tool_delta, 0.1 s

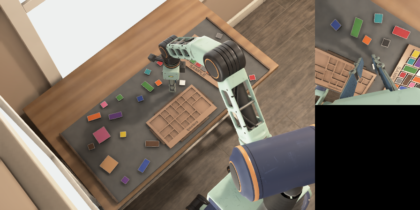R -33 1505 807, 0 100 0, 11 0 99, 32. Base. Camera 1547, -6 90 43, 100 7 0

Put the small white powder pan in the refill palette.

R497503488500500500500 B500500500
